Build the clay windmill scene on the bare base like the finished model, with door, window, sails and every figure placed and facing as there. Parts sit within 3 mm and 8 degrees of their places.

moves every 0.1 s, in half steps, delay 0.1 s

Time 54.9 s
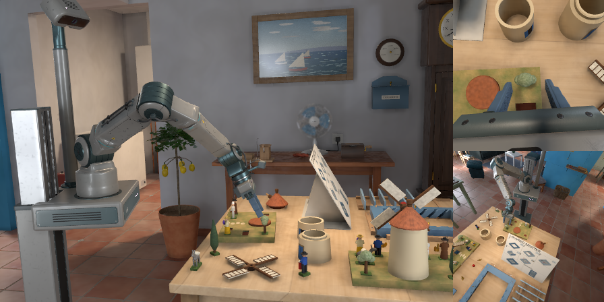C509 R526611614544589491488497401058e446510574

R406468437504456509500
R398472431503446512500
R397476429501442512500
R399478428499444511500
R404480429498450509500
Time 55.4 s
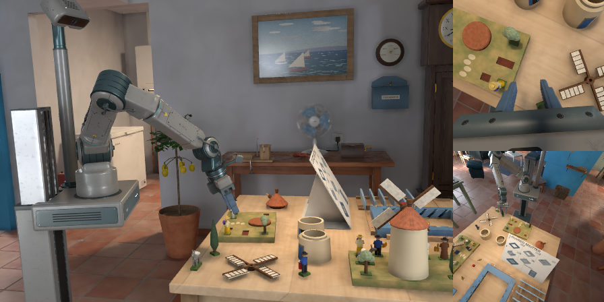C509 R500603597535593510531498405041e418501558

R417484442500462508500
R437490456500472506500
R463504474499484504500
R484516487
R497514497
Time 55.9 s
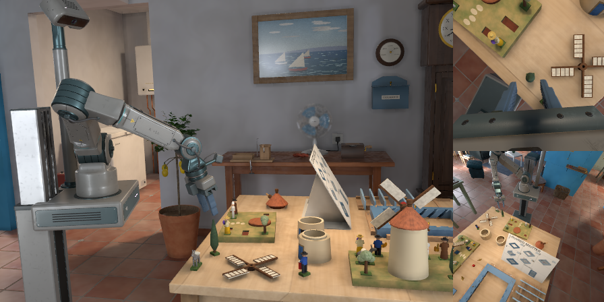C509 R483601585526595517555500417041e395506548

R500506500
hold
hold
R501512498
R503530497
R506554500
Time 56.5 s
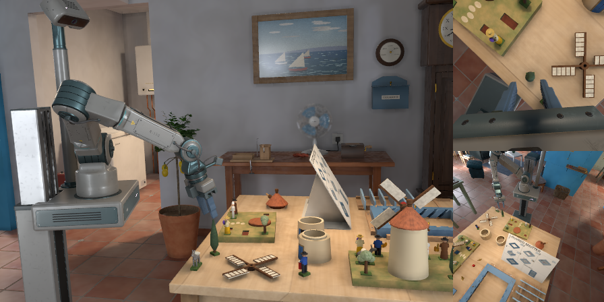C509 R483604585525595517555500417041e396507547

R507572504
R510580506
R510576506
R507558504
R503538505
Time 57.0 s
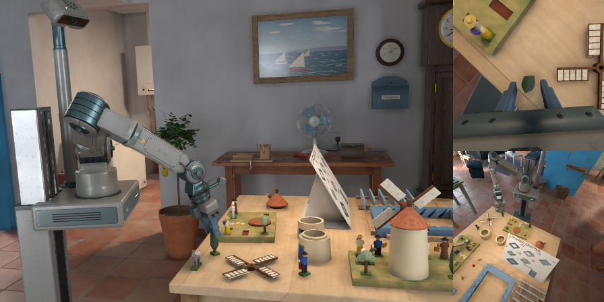C509 R485622586525595517555500417041e405516545

R500518502
hold
hold
R500498500500502500460
hold
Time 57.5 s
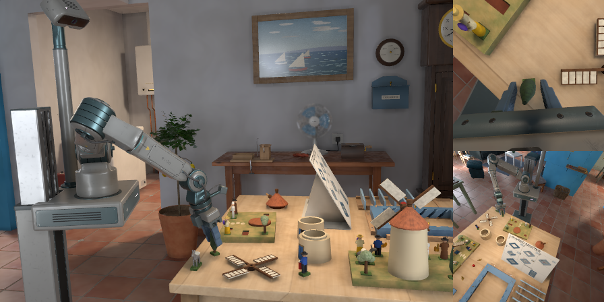C509 R486627586526595517555500417041e408519545

hold
hold
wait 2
R500486500
R502468500
R503444505500502500500
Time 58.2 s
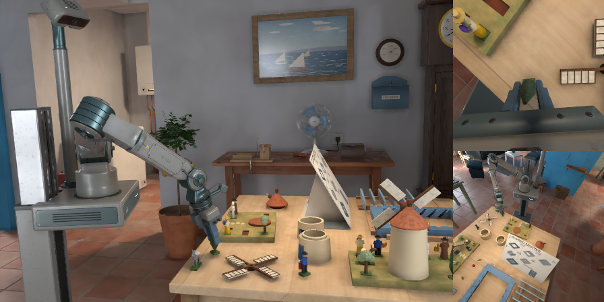C509 R486625586526595517554500416026e407519545

R505428511500504500500
R507428513500506500500
R509440512500508500500
R509452512500508500500
R513458517500506500500
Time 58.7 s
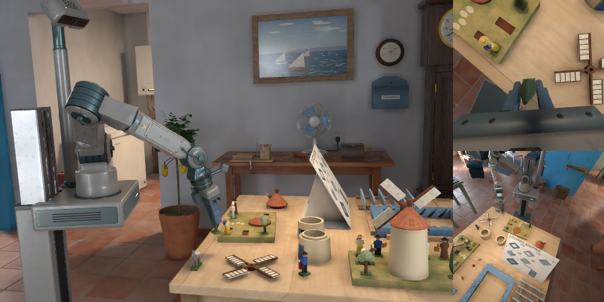C509 R488608589527595515550500413026e404508548

R521456534500510500500
R532452554500514500500
R547458581500518500500
R557472597500520502500
R566486605500524502500e599478566
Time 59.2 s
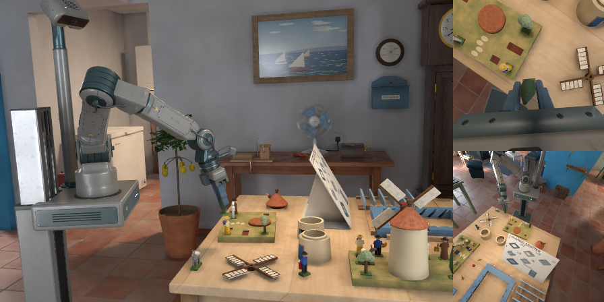C509 R496597603529595512539500408026e411499557

R566496607500524500500e601488572
R564500608500524498500e596492579
R562500608500526500500
R564498608500526500500
R564498606500526500500
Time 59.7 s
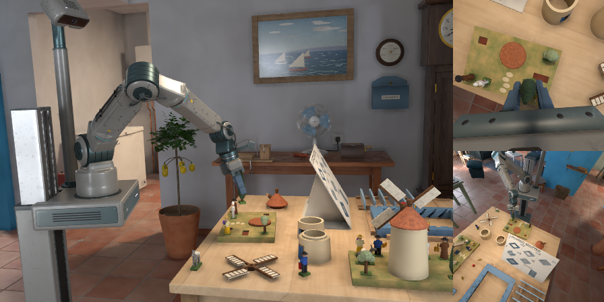C509 R514596632530595505517500401026e437496577

R564500606500524500500
R564502608500524500500
R563508604500522500500e572544587
R558516599500520500500e567560576
R546526575500516498500e553558563
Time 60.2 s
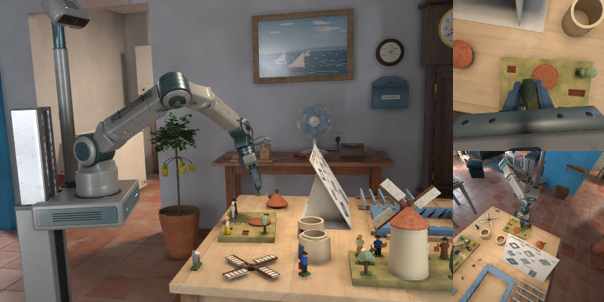C509 R532597660530595499495500400026e458503600

R532532552500510498500
R518532531500506498500
R510534516500506500500
R507546511500506500500
R506556509500506500500
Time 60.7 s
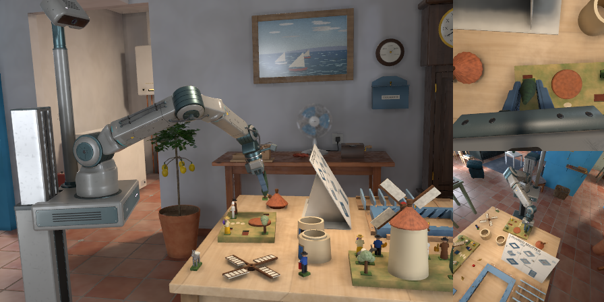C509 R539606670530595496486500401026e468514612

R504552507
R500538502
R498518500
hold
R500500498
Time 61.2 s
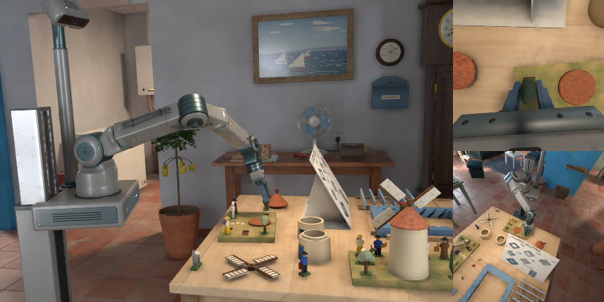C509 R539616672531595495484500401026e471521615

hold
hold
hold
R498510500501502498500
R499520502
R499524502
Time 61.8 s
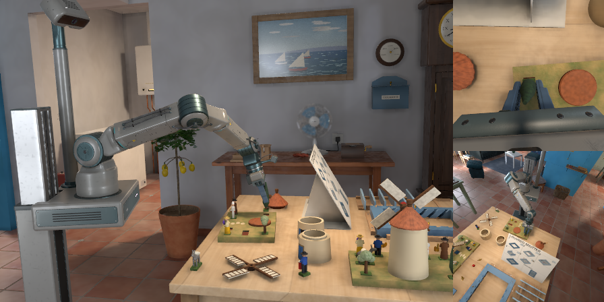C509 R539617671531595495483501401026e471521615

R500522502501500498500
R500518500e505516495
R500512498
hold
R500502500
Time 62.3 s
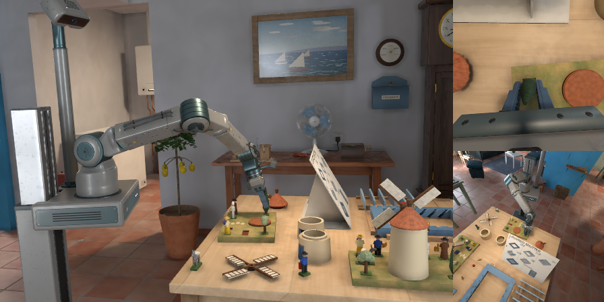C509 R539622672533594496483501401026e472525615

hold
hold
R500502500500500500511
hold
hold
hold
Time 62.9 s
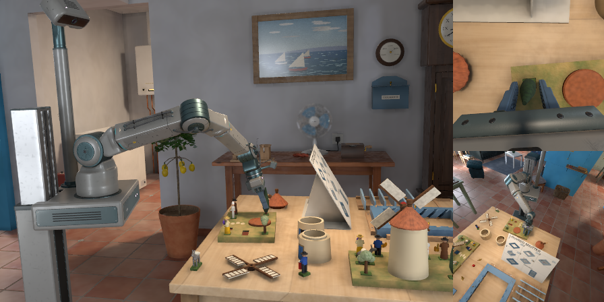C509 R539622672533594496483501401037e472525615

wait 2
R498486500
R494468500
R490444501
R488426501
R485422500
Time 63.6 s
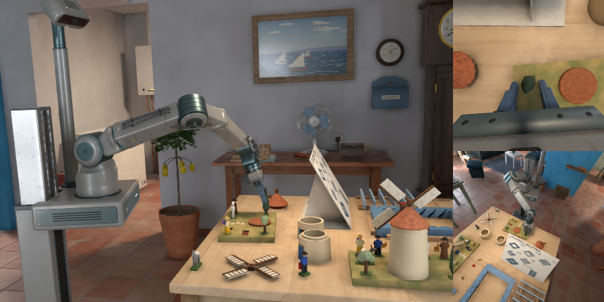C509 R538614672533594496483501401037e471521613

R483432488
R471450466499492504500
R458470440500484508503
R445490415501474512500
R438502400502466516500
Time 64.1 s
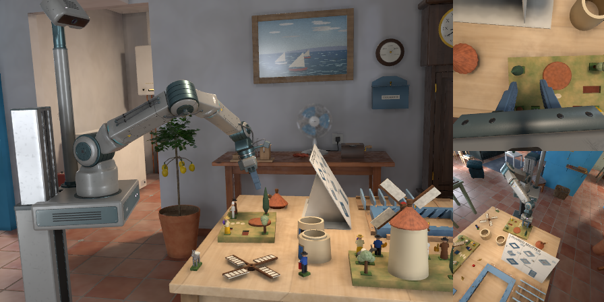C509 R530600663529596498491501400040e463509604

R434510393501460518500
R434516393499456519500
R436518392495454520500
R436518392493452520500
R435516391493450520500
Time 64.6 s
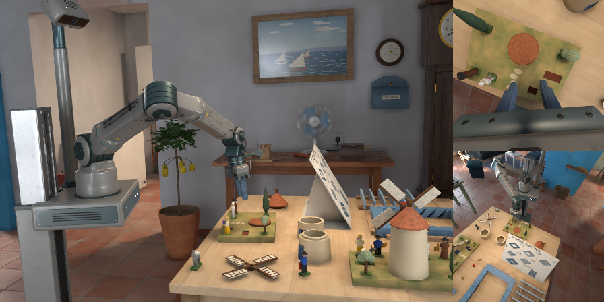C509 R512604635512599504529500404040e450510578

R433516391490448519500
R435516389486448518500
R437516388484448518500
R438516386484450517500
R438516386485450514500
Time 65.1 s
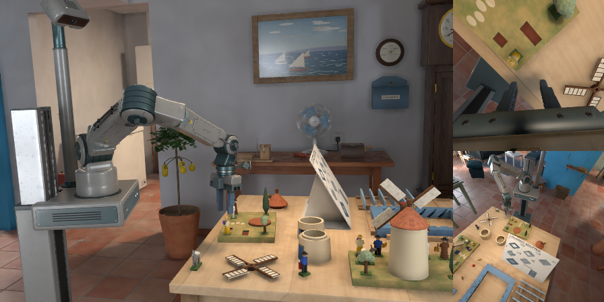C509 R494608605494600494569500428040e436512563

R438516386485452512500
R439516388482456511500
R444514392483460506500
R448514400485466506500
R456512416488474503500
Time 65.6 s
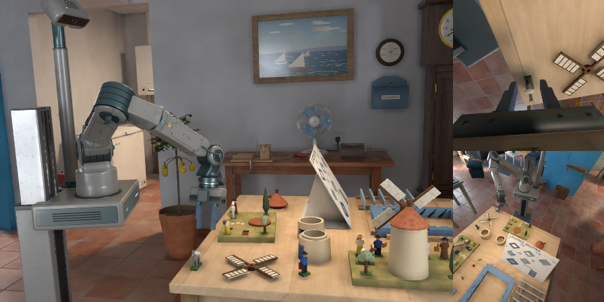C509 R478612576490597476592500461040e420509554

R468514438492482502500
R483516465496490501500
R492518485
R499512496
hold
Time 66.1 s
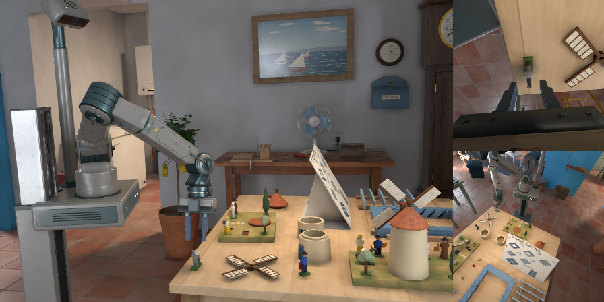C509 R471616564491595471596500472040e412509551

hold
hold
R499514494498502500500
R497530488
R497550486
R497560488
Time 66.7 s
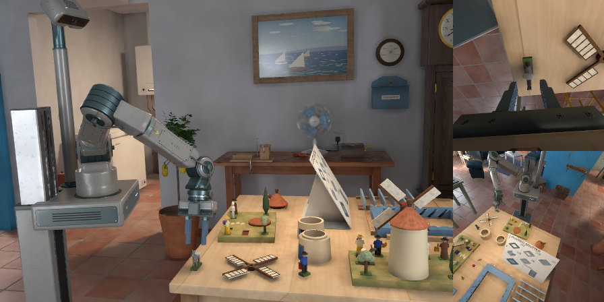C509 R471620563491595470596500471040e414512550

R498554492
R499536496
R500518498
hold
hold
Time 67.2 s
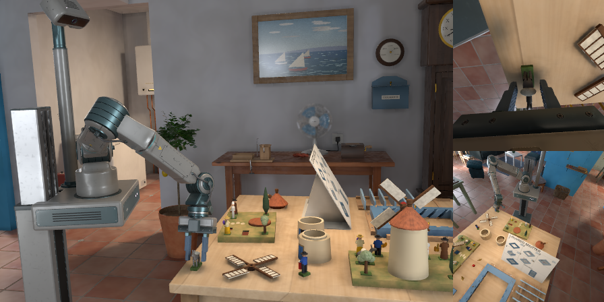C509 R470631561491595470596500471040e416520547

R500498500500500500460
hold
hold
R500500500
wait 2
R500486500
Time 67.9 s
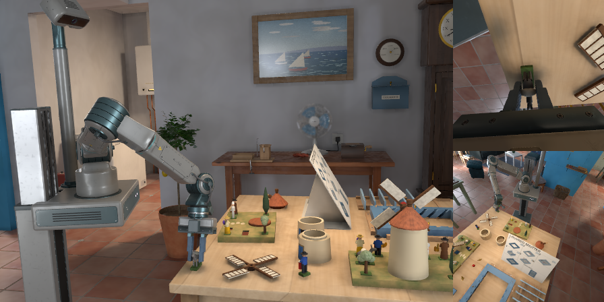C509 R471631561491595470596500471024e416520547

R500474502
R503468505500504500500
R507472513500508500500
R516478523500522500500
R521484534500538500500
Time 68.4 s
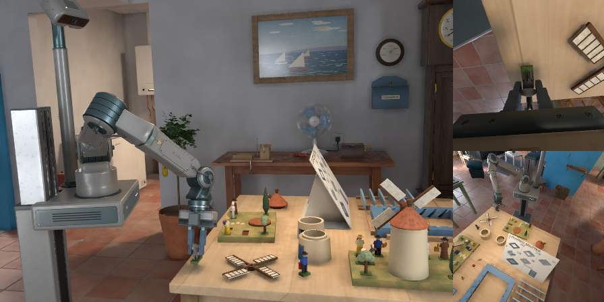C509 R471625562490595470595500469024e415516549

R527488543500554502500
R529490548500564502500
R529492550498568500500
R529492548498568500500
R528492546500570500500
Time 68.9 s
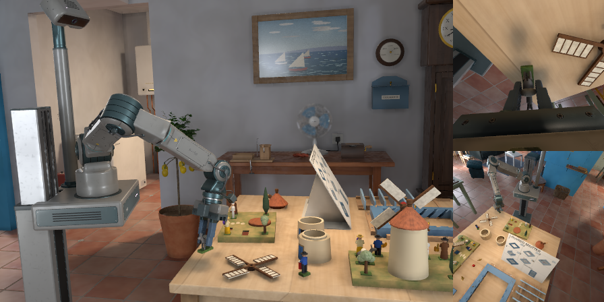C509 R478622573477595478569500427024e427518553

R528494545500570502500
R528494545500570502500
R528494545500570500500
R526494545500570500500
R527494543500570500500
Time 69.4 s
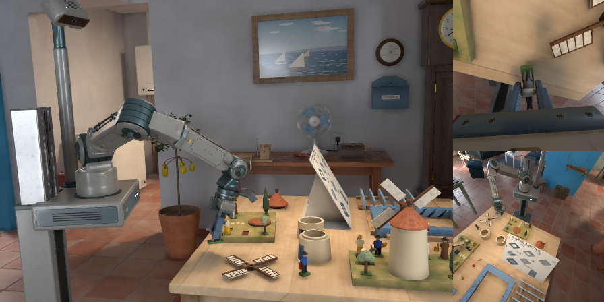C509 R486620585469595496511500401024e435521557

R530494544500570500500
R529494542500570500500
R529494542500570500500
R529494542500570500500
R532494544500568500500
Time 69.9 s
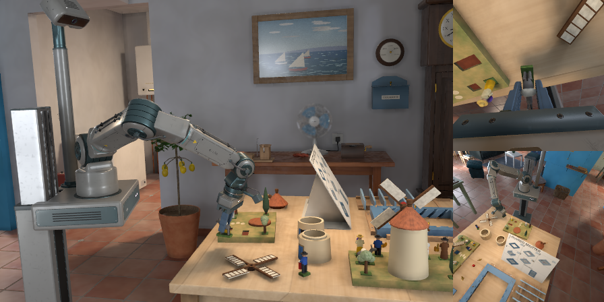C509 R494619597473595516449500414024e438521560

R532494544500568500500
R534494543500570500500
R536494545500570500500
R538494546500570500500
R538494546500568502500
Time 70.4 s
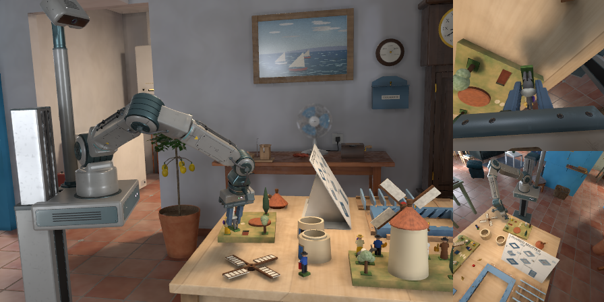C509 R503618608488595528408500462024e440517563

R536494545500562500500
R533498541500554500500
R525504533500538500500
R518512522500520500500
R509520510500508500500
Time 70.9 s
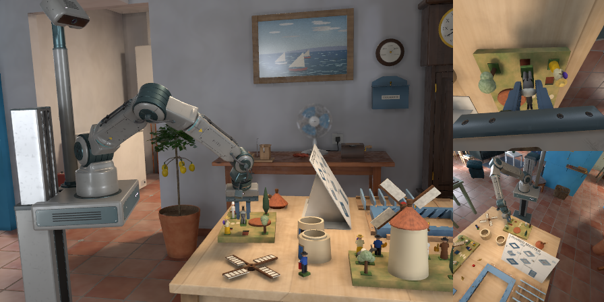C509 R512617619504595531401500512024e445511571

R503524503
R500516500
hold
hold
hold
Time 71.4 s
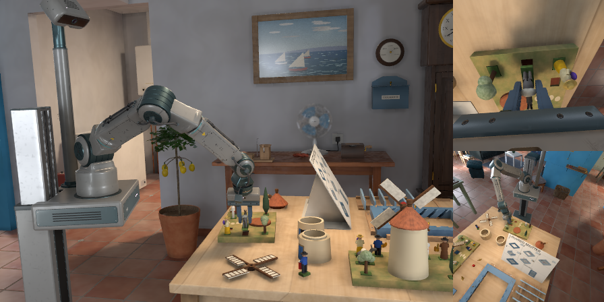C509 R513621621505595531401500516024e447513573

R500510500498500500500
R500520500
R500526500496500499500
R500524500
R498518500
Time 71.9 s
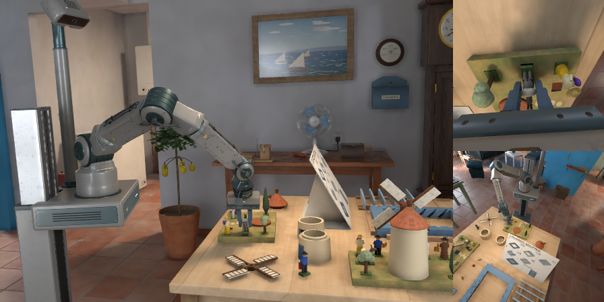C509 R513625621505596529401501516024e449515574

R500514500
R500508500
hold
hold
R500506500500502500512
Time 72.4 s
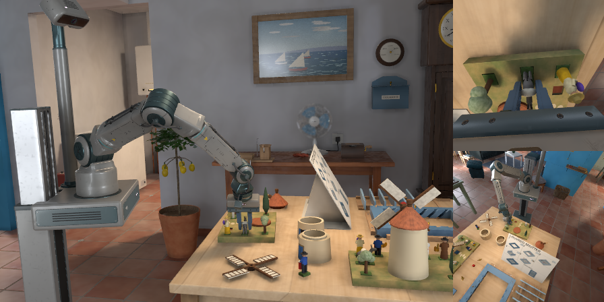C509 R513627621505596528401501516024e450516574

hold
R500504502500500500500
hold
R500498500
hold
hold
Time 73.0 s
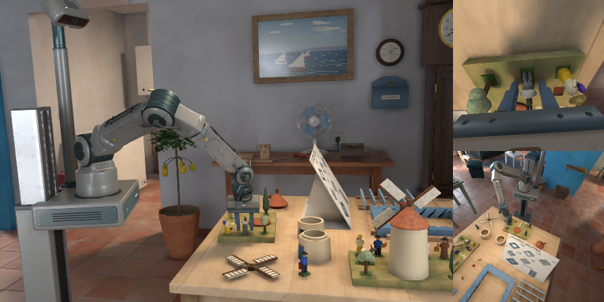C509 R513628621505596528401500516036e450516574

R500484498
R501468496
R500450492
R499442488
R507448471496496501500
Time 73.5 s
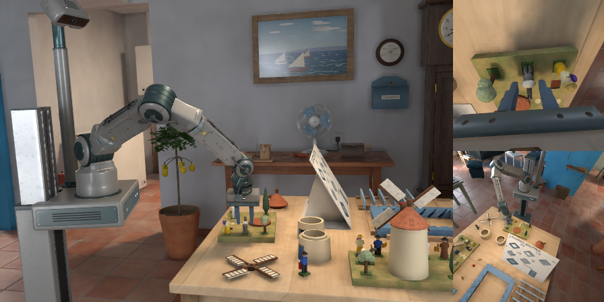C509 R513620620505596528401501516036e448512574

R518464450492492502505
R536478421484484502500
R546488398475474500500e508526492
R553494383469466500500e517538494
R555498377465464499500e522532505
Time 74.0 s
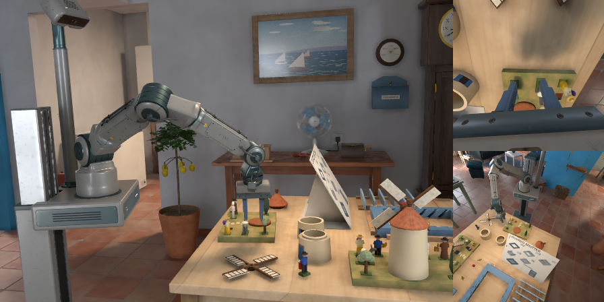C509 R521612601501599515400501501041e446511572

R559498376459462494500e522532505
R562498377458460490500e517530502
R561498375460460489500e515526502
R563498375462462487500
R561498381465466484500
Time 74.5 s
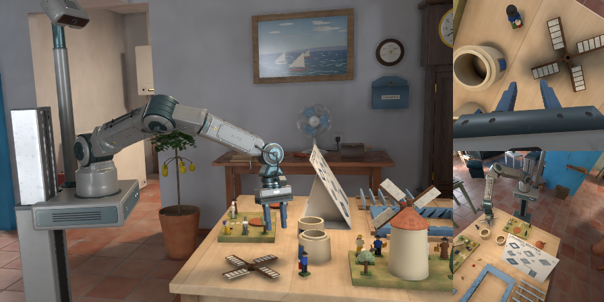C509 R535611567507598481406500467041e451520572

R559496392471470485500e504532491
R550498411478476487500e500540484
R539502434485484491500
R523510461492490494500
R511516485
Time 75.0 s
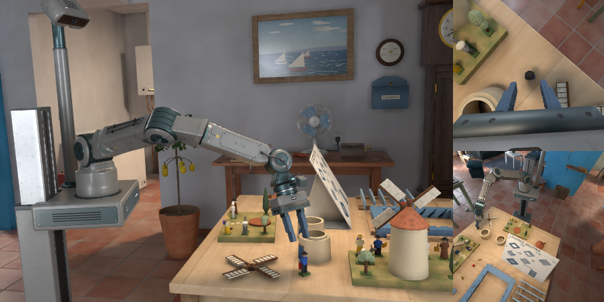C509 R547611543521591465415500448041e452529570

R503512495
hold
R500502500
hold
hold
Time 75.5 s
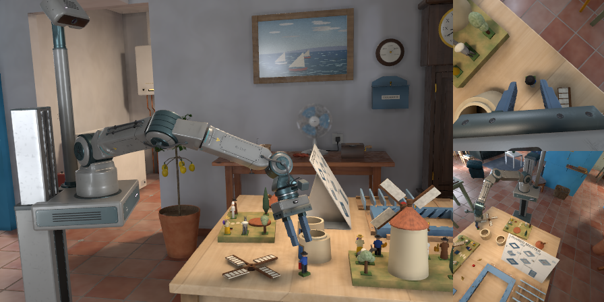C509 R548613542523591464415500447041e453531570

hold
R500508498
R500520494500502500500
R503540489
R505552486
R505558488
